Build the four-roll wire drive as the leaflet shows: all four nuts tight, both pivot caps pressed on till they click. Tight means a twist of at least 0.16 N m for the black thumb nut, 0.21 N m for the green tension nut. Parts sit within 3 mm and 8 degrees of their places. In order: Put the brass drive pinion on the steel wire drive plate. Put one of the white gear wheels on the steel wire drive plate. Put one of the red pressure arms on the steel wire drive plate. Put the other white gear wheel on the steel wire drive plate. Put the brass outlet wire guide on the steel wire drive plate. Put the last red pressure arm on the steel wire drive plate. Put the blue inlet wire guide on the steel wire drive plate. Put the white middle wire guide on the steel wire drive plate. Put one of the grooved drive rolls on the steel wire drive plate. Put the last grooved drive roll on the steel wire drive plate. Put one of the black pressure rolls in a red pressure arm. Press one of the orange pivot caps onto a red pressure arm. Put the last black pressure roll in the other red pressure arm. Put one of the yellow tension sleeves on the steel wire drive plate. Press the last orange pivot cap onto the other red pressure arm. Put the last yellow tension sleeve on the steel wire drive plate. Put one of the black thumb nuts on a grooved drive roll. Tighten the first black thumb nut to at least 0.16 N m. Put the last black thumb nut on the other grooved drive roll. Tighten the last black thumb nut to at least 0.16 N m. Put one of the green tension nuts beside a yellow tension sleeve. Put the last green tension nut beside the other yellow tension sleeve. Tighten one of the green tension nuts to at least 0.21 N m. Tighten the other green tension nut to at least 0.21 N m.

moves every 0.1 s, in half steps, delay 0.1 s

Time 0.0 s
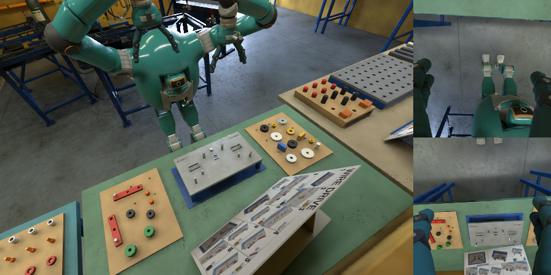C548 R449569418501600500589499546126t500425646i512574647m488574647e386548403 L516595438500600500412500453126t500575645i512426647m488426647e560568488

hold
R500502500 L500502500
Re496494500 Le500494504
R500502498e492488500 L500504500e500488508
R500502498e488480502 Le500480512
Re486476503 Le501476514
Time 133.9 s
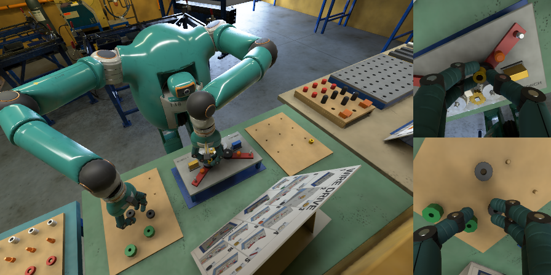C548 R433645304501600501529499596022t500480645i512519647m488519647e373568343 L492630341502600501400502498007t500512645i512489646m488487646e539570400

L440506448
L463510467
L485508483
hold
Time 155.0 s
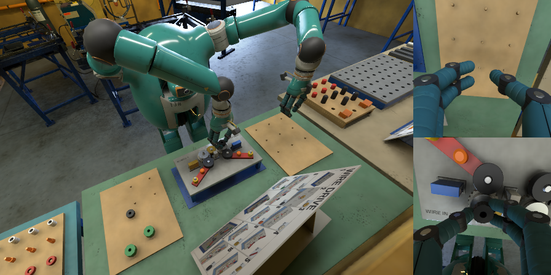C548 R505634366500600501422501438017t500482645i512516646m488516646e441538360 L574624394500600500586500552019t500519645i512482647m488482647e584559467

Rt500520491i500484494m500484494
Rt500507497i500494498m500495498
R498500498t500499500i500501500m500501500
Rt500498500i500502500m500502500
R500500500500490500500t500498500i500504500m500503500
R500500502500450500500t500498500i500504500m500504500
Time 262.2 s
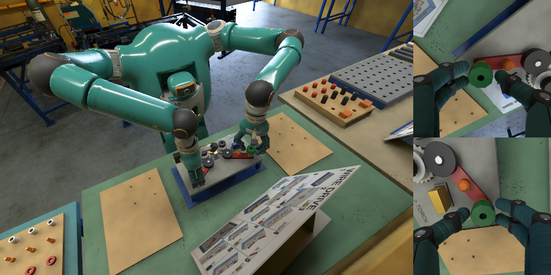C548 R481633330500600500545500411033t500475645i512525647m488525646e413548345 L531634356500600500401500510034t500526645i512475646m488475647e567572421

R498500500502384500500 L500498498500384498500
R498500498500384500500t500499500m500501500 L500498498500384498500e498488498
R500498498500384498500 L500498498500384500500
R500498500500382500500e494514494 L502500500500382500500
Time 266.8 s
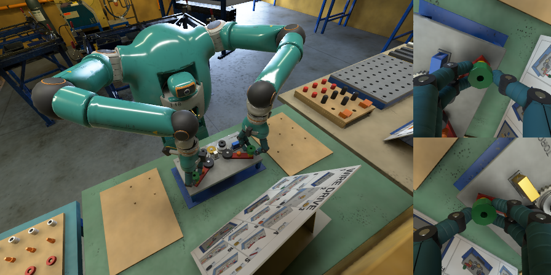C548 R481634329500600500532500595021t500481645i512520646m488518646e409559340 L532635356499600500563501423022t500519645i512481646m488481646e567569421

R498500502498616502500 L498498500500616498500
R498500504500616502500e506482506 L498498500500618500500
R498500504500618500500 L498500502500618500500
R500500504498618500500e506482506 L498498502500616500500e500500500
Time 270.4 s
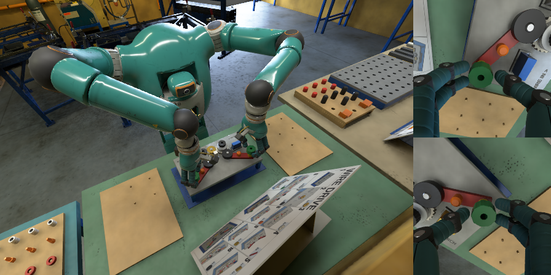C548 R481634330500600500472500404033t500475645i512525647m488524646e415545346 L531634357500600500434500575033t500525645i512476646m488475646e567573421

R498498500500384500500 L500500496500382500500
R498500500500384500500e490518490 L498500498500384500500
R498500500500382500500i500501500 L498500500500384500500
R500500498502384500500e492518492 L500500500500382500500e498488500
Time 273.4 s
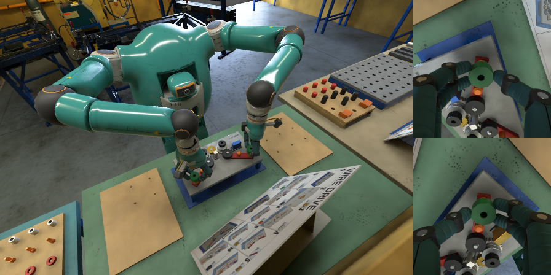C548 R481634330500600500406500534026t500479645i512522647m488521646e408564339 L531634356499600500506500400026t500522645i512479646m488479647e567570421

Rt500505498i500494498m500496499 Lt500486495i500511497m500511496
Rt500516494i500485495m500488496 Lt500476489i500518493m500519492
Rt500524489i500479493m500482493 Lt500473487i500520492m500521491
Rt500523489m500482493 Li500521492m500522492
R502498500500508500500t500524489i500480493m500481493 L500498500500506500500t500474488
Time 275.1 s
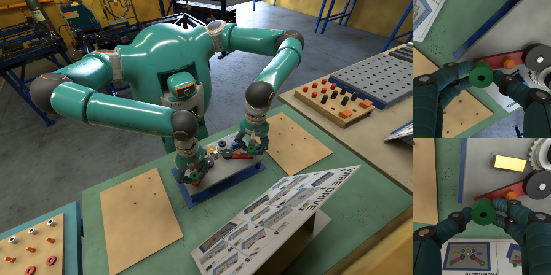C548 R480634329500600500584500555021t500481645i512520646m488518646e409557341 L531635357501600501407500538021t500520644i512481646m488482646e567573420

R500498504500618500500 L500500500500608502500
R500500504500618502500e508480508 L500500500500602502500
R502498504500618500500 L498500500500566500500
R502498504500618500500 L498500498500526500500
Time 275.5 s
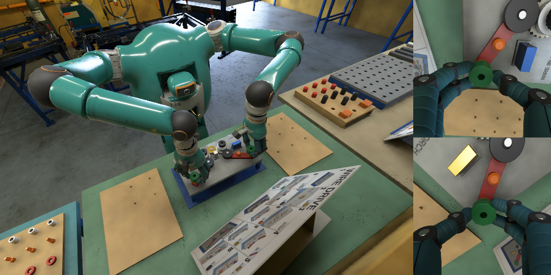C548 R480634330500600500595500470021t500481645i512520646m488518646e410553342 L532635357501600500457500590021t500520644i512480646m488483646e568574421

R502498502500618500500e510480508
R504500502500618500500
R504498502500618500500e514476511
R504498500500618500500 L496500498i500522491m500518493
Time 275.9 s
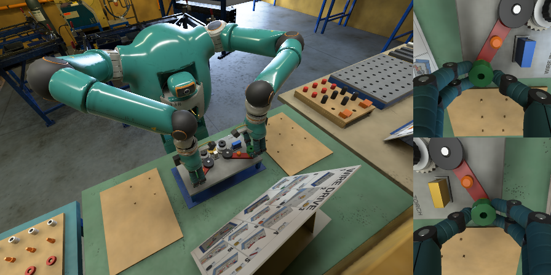C548 R480634330500600500538500408021t500481645i512520646m488518646e412550344 L532635357501600500461500592021t500520644i512480646m488483646e568574421

R504500500500620500500
R504498498498620500500e517476513
R504498498498618502500
R502500496500612500500
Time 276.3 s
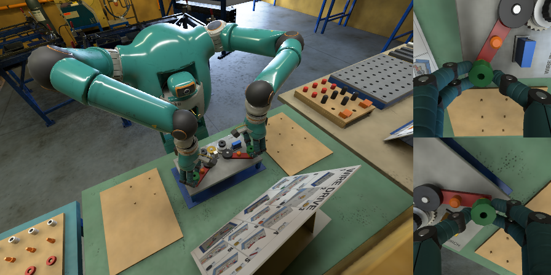C548 R481634330500600500454500411021t500481645i512520646m488519646e414545346 L532635357501600500461500592021t500520644i512480646m488483646e568574421

R502500496500572500500e510484510
R500498498500528500500
Ri500481492m500476490
hold
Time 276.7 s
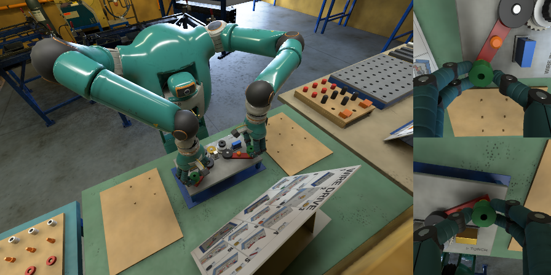C548 R481634330501600500421500438021t500481644i512518646m488520646e417542348 L532635357501600500461500592021t500520644i512480646m488484646e568574421

Rt500520491i500486495m500481493 Lt500480492i500517494m500513495
Rt500507498i500495499m500494499 L496498498t500493498i500506499m500505499
R496498500t500499500i500501500m500501500 Lt500501500i500499500m500499500
Rt500498500i500502500m500502500 Lt500502500i500498500m500498500
R496496502t500497500i500503500m500503500 L494494498t500502500i500497500m500497500
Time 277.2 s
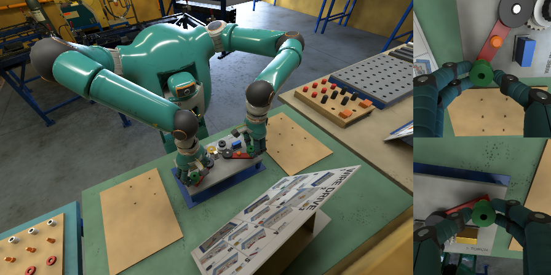C548 R481634330501600500421501439025t500479645i512519646m488522647e417542348 L532634357501600500461500592025t500522645i512478647m488482646e568574421

R498478500t500497500i500504500m500504500 L496478500t500503500i500496500m500496500
R494460500t500496500i500505500 L502460504t500505500m500493500e500472506
R468454497t500496500 L521454525t500503500m500493499
R436462495t500498500 L542462550m500496500
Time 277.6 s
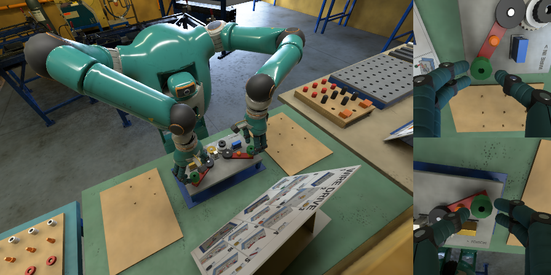C548 R480628330501600500421501439034t500474645i512524646m488526647e415540349 L532628357501600500462500592034t500527645i512475647m488476647e568571421

R414478492t500499500 L557480566i500499500
R404490490i500501500e412484508 L565492573
R402498490 L565496573
R408496492 L561496570
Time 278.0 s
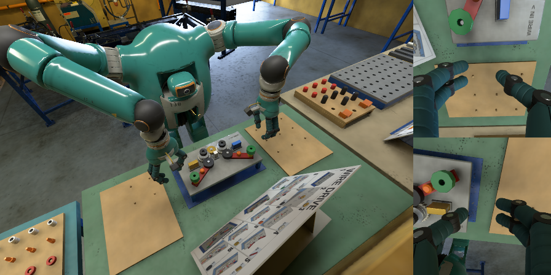C548 R463624328501600500421501439036t500473645i512526647m488526647e399535350 L542625370501600500462500592036t500527645i512474647m488473647e576568436

R426500495 L548500556t500501500
R452500496e448514502 L532500537
R476500497e470516497 L517500517
hold
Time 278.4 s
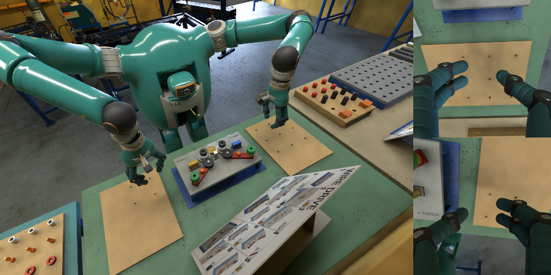C548 R447624327501600500421501439037t500473645i512526647m488526647e383536352 L553624383501600500462500592037t500528645i512474647m488473647e582567450

hold
hold
R500500500
hold
L500502500
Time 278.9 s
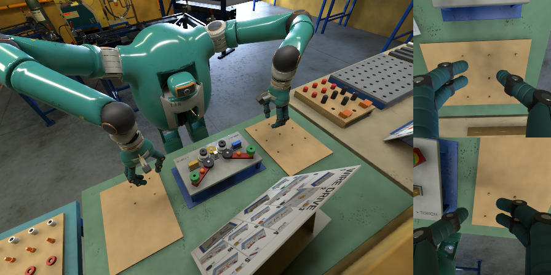C548 R447624327500600500421500439037t500473645i512526647m488526647e382537352 L554624383501600500462500592037t500528645i512474647m488473647e582567451

hold
hold
hold
hold
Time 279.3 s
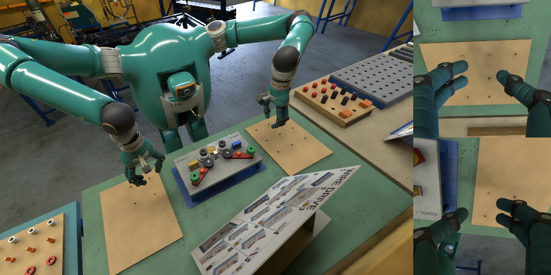C548 R446624327500600500421500439037t500473645i512526647m488526647e382537351 L554624383501600500462500592037t500528645i512474647m488473647e582567451

hold
hold
hold
hold
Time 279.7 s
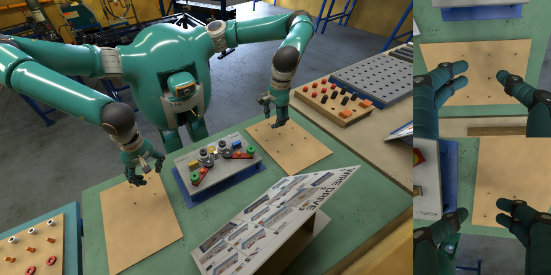C548 R447624327500600500421500439037t500473645i512526647m488526647e382537351 L554624383501600500462500592037t500528645i512474647m488473647e582567451

hold
hold
hold
hold
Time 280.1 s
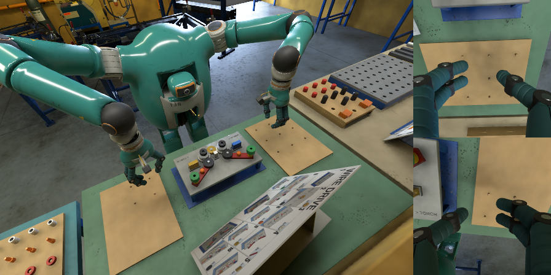C548 R447624327500600500421500439037t500473645i512526647m488526647e382537351 L554624383501600500462500592037t500528645i512474647m488473647e582567451

done
